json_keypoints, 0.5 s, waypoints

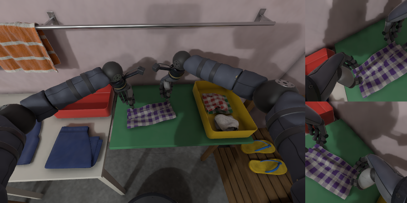R 600 -64 887, -44 2 -90, 86 32 -41, 33, tips 14 23 124, 21 71 125, 4 71 125, -12 72 121, -28 73 109. L 555 99 887, -37 -23 -90, -91 -13 40, 33, tips 15 -23 125, 21 -71 125, 4 -71 125, -13 -71 121, -27 -74 110. Base. Head 0 50. Camera 127 0 1416, 64 0 -77, 0 -100 0
{"right": {"points": [652.1, -66.0, 994.6, 577.2, -72.0, 897.4, 622.5, -55.3, 875.8], "thumb": [14.5, 23.2, 124.0], "index": [21.3, 71.0, 125.1], "middle": [3.9, 71.1, 125.1], "ring": [-12.4, 71.6, 121.5], "little": [-27.6, 73.5, 109.0]}, "left": {"points": [599.3, 125.8, 994.7, 531.0, 95.3, 897.2, 578.9, 102.2, 875.8], "thumb": [14.8, -22.9, 124.6], "index": [21.1, -70.9, 125.4], "middle": [4.1, -70.8, 125.5], "ring": [-12.7, -71.1, 121.2], "little": [-27.4, -73.7, 109.6]}, "base": [0.0, 0.0, 0.000], "head": [0.000, 0.874]}

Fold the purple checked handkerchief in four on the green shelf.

{"right": {"points": [649.0, -67.8, 1018.8, 579.7, -71.1, 917.0, 628.9, -53.6, 898.1], "thumb": [15.0, 22.2, 124.0], "index": [21.3, 71.6, 125.1], "middle": [3.9, 71.8, 125.1], "ring": [-12.4, 72.3, 121.4], "little": [-27.6, 74.7, 109.0]}, "left": {"points": [595.4, 125.6, 1018.3, 532.9, 96.2, 916.4, 584.2, 104.2, 897.6], "thumb": [14.8, -22.1, 124.6], "index": [21.1, -71.9, 125.4], "middle": [4.1, -71.5, 125.4], "ring": [-12.7, -72.5, 121.2], "little": [-27.4, -74.4, 109.6]}, "head": [0.002, 0.874]}
